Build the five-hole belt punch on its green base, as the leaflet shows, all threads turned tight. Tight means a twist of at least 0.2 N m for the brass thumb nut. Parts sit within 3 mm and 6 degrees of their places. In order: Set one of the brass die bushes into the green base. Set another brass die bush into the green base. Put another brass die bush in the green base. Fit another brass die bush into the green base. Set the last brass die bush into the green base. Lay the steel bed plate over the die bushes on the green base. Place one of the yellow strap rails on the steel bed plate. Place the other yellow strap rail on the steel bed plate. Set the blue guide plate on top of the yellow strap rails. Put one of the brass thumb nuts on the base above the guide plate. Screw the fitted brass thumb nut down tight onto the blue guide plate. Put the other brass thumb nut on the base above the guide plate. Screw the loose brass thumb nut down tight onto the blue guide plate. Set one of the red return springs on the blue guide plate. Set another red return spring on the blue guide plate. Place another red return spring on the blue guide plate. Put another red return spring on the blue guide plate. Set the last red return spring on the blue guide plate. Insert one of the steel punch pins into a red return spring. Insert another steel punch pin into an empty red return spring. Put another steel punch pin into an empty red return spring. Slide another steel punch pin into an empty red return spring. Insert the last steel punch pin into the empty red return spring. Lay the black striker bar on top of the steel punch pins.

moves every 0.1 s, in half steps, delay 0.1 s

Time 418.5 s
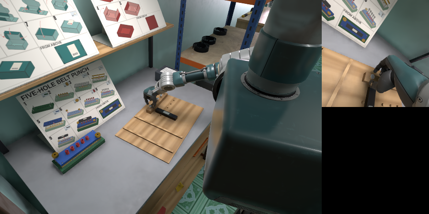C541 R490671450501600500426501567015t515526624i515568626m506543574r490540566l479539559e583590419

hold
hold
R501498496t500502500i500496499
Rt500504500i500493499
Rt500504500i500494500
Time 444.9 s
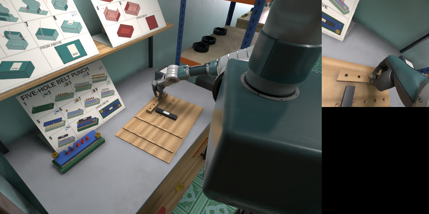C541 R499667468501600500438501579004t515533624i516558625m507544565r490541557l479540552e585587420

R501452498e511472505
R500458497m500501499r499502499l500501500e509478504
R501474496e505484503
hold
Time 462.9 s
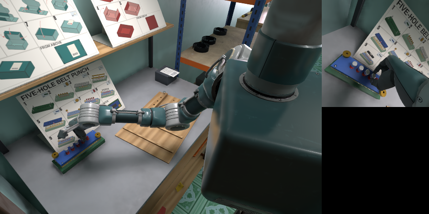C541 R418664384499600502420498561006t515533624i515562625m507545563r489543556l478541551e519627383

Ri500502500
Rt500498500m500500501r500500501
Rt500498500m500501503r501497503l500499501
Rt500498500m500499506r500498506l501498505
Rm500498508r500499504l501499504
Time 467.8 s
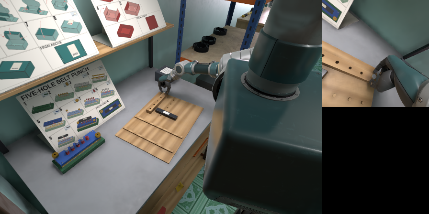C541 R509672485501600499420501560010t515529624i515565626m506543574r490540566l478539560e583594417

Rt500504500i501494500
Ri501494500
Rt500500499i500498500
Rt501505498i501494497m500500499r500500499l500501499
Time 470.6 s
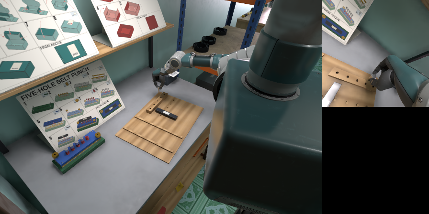C541 R498655473501600500420501560004t515533624i516559625m506545564r490543557l478542551e588587418

R426484417t501512496i502487496
R426486417500500500500t501513496i502486495
R428486418
R428486418
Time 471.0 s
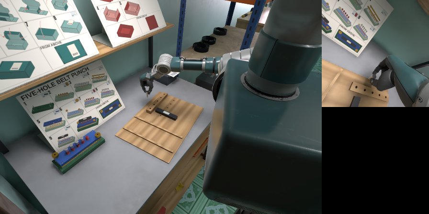C541 R485653458501600500420501560004t515533624i516558625m507545563r490543556l478542551e582590420

R428486418
R426488417
R426490417502500501500
R426492417
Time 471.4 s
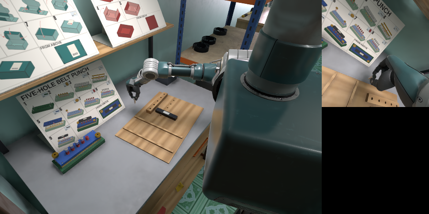C541 R467650439501600500420501560004t515533624i516558625m507545563r490543556l478542551e571598419

R428494418
R428496418
R426496417
R426498417
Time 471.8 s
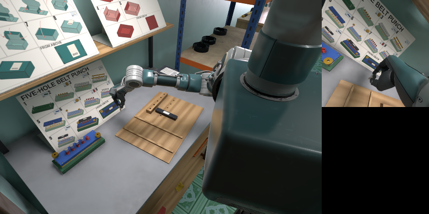C541 R452649422501600501420500561004t515533624i516558625m507545563r490543556l478542551e556610414

R428498418
R429498416
R428498418
R428500418
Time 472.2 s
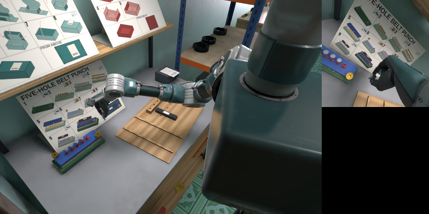C541 R438649407501600501420500561004t515533624i516558625m507545563r490543556l478542551e538618406

R428502418
R440512432
R463530455502500501500
R484532477
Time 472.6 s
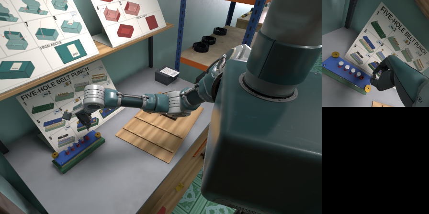C541 R422651390501600501420500561004t515533624i516558625m507545563r490543556l478542551e521621395

R497518491
hold
hold
hold
R501506498
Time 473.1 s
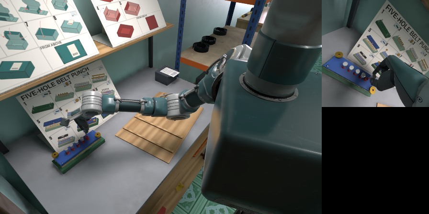C541 R421655389500600501421499561004t515533624i516558625m507545563r490543556l478542551e520623392

R501514498
R502518497
R502518497
R501520498e503498502
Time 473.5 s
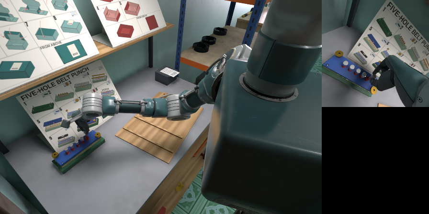C541 R421658389500600501420499561004t515533624i516558625m507545563r490543556l478542551e521623391

R501522498
R501520498
R502516497
R501508498
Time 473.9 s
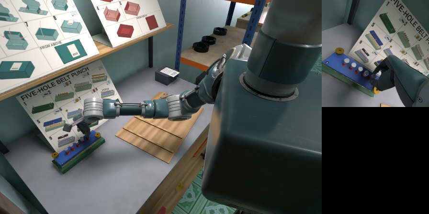C541 R421662389500600501420499561004t515533624i516558625m507545563r490543556l478542551e521623391

hold
hold
hold
hold
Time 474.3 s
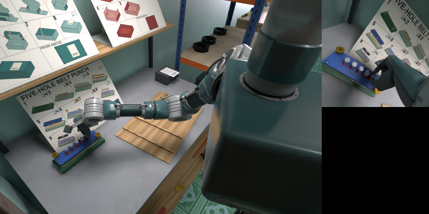C541 R421663389500600501420499561004t515533624i516558625m507545563r490543556l478542551e522624391

hold
hold
Rt501509497i501491497
Rt500502499i500498499
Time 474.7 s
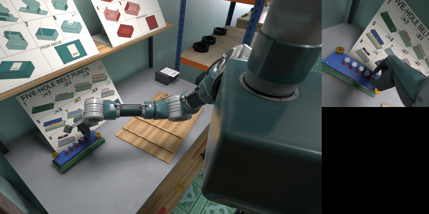C541 R421663389500600501420499561004t515533624i516558625m507545563r490543556l478542551e522624391

Rt500499500i500501500
Rt500499500i500501500
Rt500498500i500502500
Rt500498500i499502500
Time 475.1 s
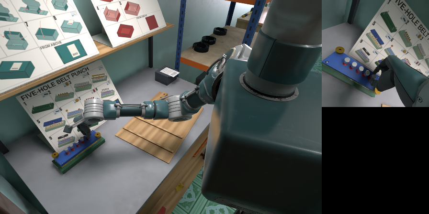C541 R421663389500600501420499561006t515531624i516560626m507545563r490543556l478542551e522624391

Rt500497500i499503500
Rt500499500i499503500m500500502r500498502l500499502
Ri500503500m500500504r500497504l500499503
Rm500499504r500499506l501497504
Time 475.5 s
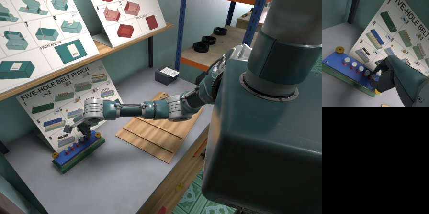C541 R421663389500600501420499561011t515528624i515563626m507545563r490542557l478541552e522624391

Rm500499507r500500504l501499505
Rm500500505r500500502
Rm500501504r500500502l500501503
Rm500500502r500500502l500500502
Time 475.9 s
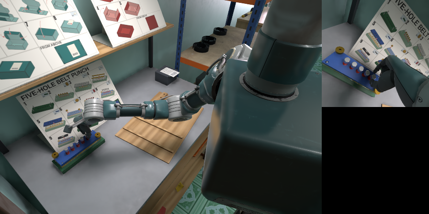C541 R421663389500600501420499561011t515529624i515565626m507544570r490541562l478539557e522624391

Rm500500502r500500502
R502494497r500500502
R502480497m499500502r500500502
R501470498
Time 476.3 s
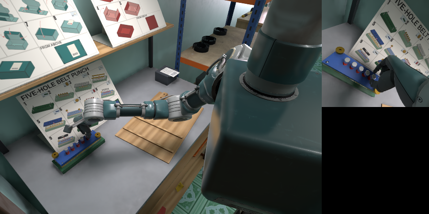C541 R421663389500600501420499561011t515529624i515565626m507544573r490540565l478539559e522624391

R500478497
hold
hold
hold
hold
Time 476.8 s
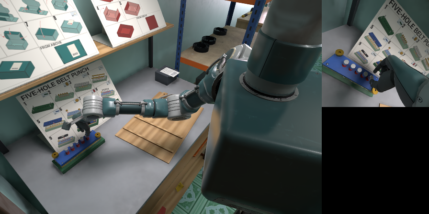C541 R421659389500600501420499561011t515529624i515565626m506544574r490540566l478539559e521623392

hold
Rt500498501i500503501m500500502
Rt500488502i500514502m500499514
Rt500473502i504528501m499515536
Rt501468500i504529499m498547546
Rt500472497i506522498m499559533
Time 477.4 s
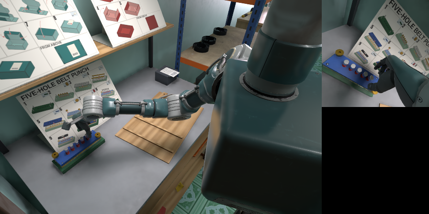C541 R421659389500600501420499561044t515510627i517587628m505550603r490540566l478539559e521623392

Ri505514497m502540512
Rm502522501
Rt500497499
hold
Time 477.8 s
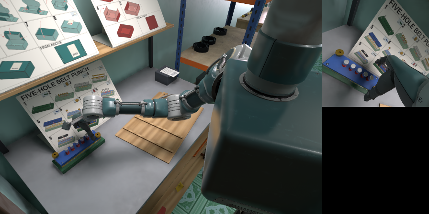C541 R421659389500600501420499561096t515489623i523605624m506604626r490540566l478539559e521623392

hold
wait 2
R517480507500506500500t500507501i500495501m500498499
R533464516500514500500t500513502i500489501m500492500
R554472531500524500500t500516501i500486501m500488500
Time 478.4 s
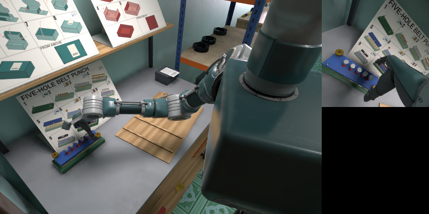C541 R421659389500600501421499561096t515488623i523605624m506606626r490540566l478539559e521623392

R572494540500532500500t500513500i501488500m500488500
R583504546500538500500t500510500i501489500m500488500
R583504546500538500500t500511500i500489500m500488500
R583504546500538500500i500489500m500488500e557502516
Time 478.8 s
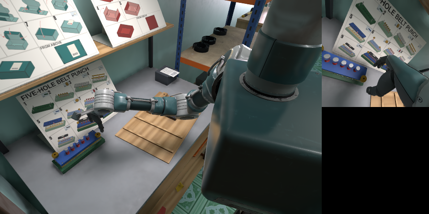C541 R436655397500600501437499577067t515507624i524587626m506591625r490540566l478539559e531625395

R582506547500536500500i500495500m500488500
R582506547501536498500t500503500i500495500m500495500
R583506546501538498500t500503500m500495500
R581506544500538500500t500503500i500497500
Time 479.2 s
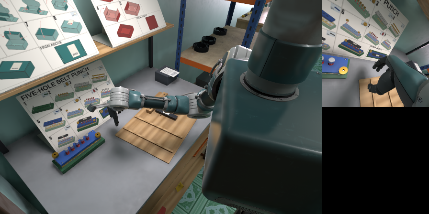C541 R453656408500600501460499591047t515515625i524577626m506577625r490540566l478539559e544625397

R583508546500538500500i500498500
R583510546501536498500t501510499i499494499m500495499r500500498l501500499
R580510546501536498500t500501500i500500499m501500500r500499500l501500500e551494504
R580510546500538500500t500499500i500502500m500501500r500500501e549492503
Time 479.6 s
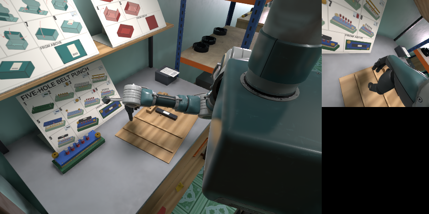C541 R470658418500600501486499599038t515520624i524573625m506573625r490540566l478539559e555625397

R583512546498538499500r500500501l500500501
R583514546498538499500m500501500
R583514546501536498500
R583514546501536498500
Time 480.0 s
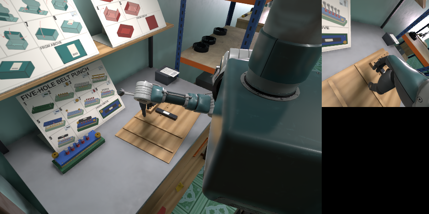C541 R487661428500600500514500599040t515519624i524575625m506574625r490540566l479539560e566624397

R581514544500538500500
R580514546500538500500e535494492
R577518544501534498500
R556530532501526498500
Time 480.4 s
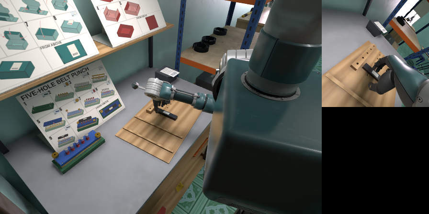C541 R504664439500600500540500592040t515519624i524575625m506574625r490540566l479539560e574624394

R533540516500516500500
R514528505
hold
hold
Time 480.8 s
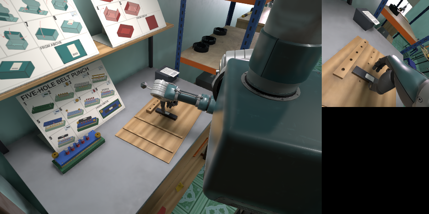C541 R512670444500600500552500586040t515519624i524575625m506574625r490540566l479539560e577624392

hold
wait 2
R498498499
hold
hold
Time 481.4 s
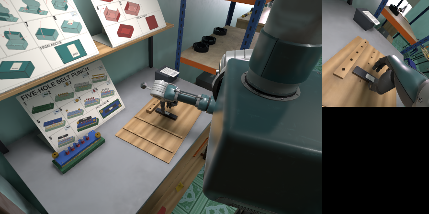C541 R512670444500600500551500586040t515519624i524575625m506574625r490540566l479539560e577624392

hold
R502516497
R502532497
R501534496
R500526497
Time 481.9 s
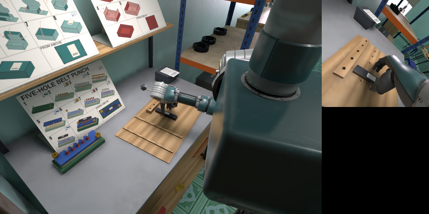C541 R512674444501600500551500586040t515519624i524575625m506574625r490540566l479539560e576625391

R500514497
R501504498
hold
Rt500503500i500497500m500497500
Rt500506500i500495500m500495500
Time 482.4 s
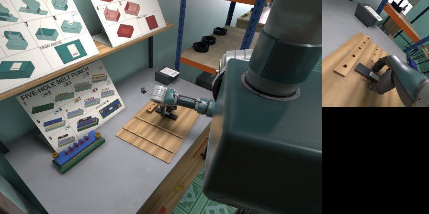C541 R512677444500600500551500586040t515519624i524575625m506574625r490540566l479539560e576626390

Ri500495500m500495500
Rt500505500i500495500m500495500
Rt500504500i500495500m500495500
Rt500504500i500495500m500495500
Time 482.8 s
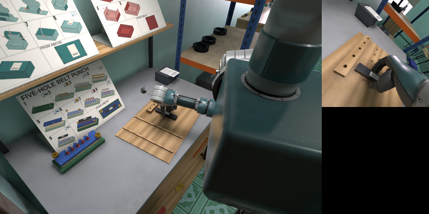C541 R512677444500600500551500586029t515525624i524569625m506569625r490540566l479539560e576626390

Rt500504500i500495500m500495500
Rt500505499i500497499m500498499
Rt501517495i499492498m499493497r500500498l500500498
Rt503529489i498487495m499488494r500500497
Rt503532487i498485495m499485494r500500497l501500497
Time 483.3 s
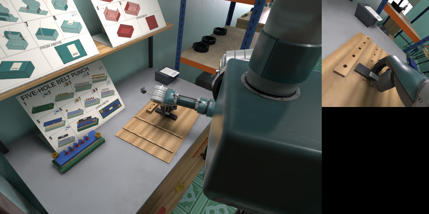C541 R512677444500600500551500586021t515529624i524565625m506565625r490540565l478539559e576626390

Ri498484494m500484493r500500497
Rr500500497l501501498
Rr500500497l501501498
Rt503531487r500500497l500500498
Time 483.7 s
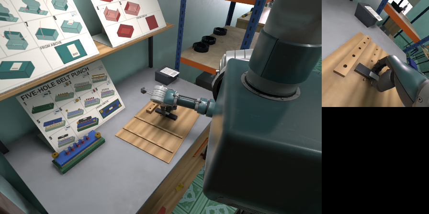C541 R512677444500600500551500586020t515529624i524564625m507565625r490540561l479540556e576626390

R501494498l500500498
R500466497r500501497l500500498e505492513
R496436495e505486521
R474422482502490501500t504531487l500501498
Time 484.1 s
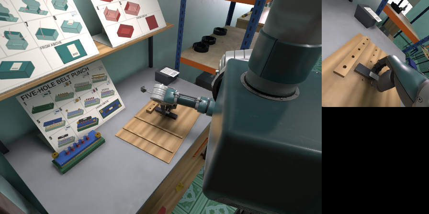C541 R512675443501600500551500586020t515529624i524564625m507565625r490540559l479540553e576625390

R446428462500478500500
R423448449501468498500r499501499
R412470441500462500500
R407482438500460500500
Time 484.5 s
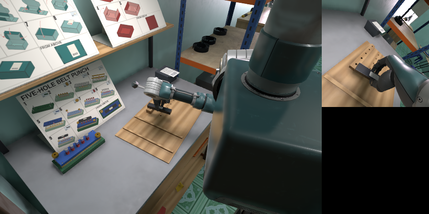C541 R500661436501600501536499593020t515529624i524564625m507565625r490541557l478541551e572624395

R407482438500460500500r500502499l500501499e449504513
R409480439500460500500e448502512
R410480437499460502500e445504508
R408484436499460502500e442504503
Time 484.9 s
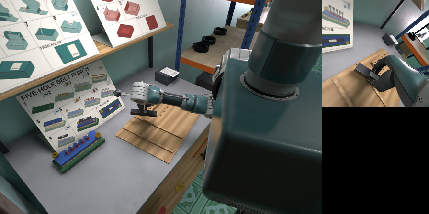C541 R480658423501600501507499600020t515529624i524564625m507565625r490543556l478542551e561625397

R410486437499462502500e440504499
R409486439500462500500e437502495
R407486438500460503500e436502494
R409488439500460503500e437500493
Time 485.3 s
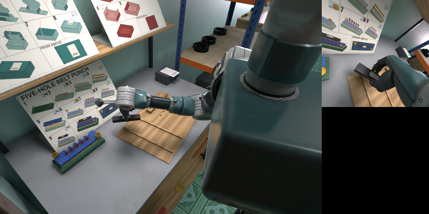C541 R461656410501600501479500598020t515529624i524564625m507565625r490543556l478542550e548626396

R410490437499460502500e436498490
R410492437500460500500e433496487
R410494437500462500500e434494486
R410494437499462502500e434492483
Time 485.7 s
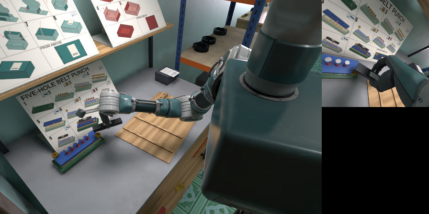C541 R441655397501600501451500587020t515529624i524564625m507565625r490543556l478542550e534626394

R410492437499460502500e435488481
R410494437500460503500e433484480
R413496439500462503500
R431506452499470502500
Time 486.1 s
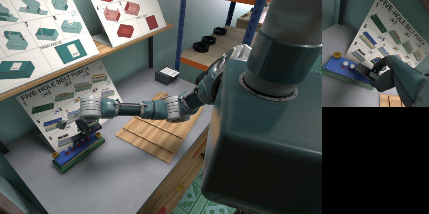C541 R422655384501600501429500570020t515529624i524564625m507565625r490543556l478542550e520624389

R454514468500480500500t505531487m498484493
R481512485
R497502493
R501496498499500502500
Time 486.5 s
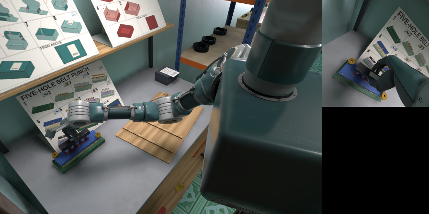C541 R413658379501600501421500561020t516529624i524564625m507564625r490543556l478542550e512622386

R501496498
hold
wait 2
R504496498
hold
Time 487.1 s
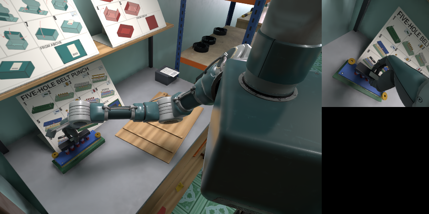C541 R413658379500600501421500561020t517529624i524565625m506564625r490543556l478542550e512622386

hold
R502496497
Rt502532487m499485494
hold
R501498498500498500500
R501504498500492500500
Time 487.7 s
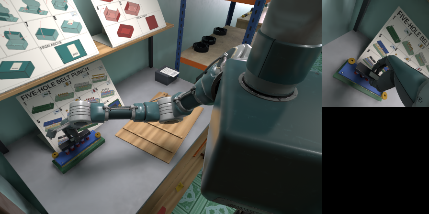C541 R413658379500600501421500561020t516529624i524564625m506564625r490543556l478542550e512622386

R502508497500492500500
R502508497
R502504497
hold
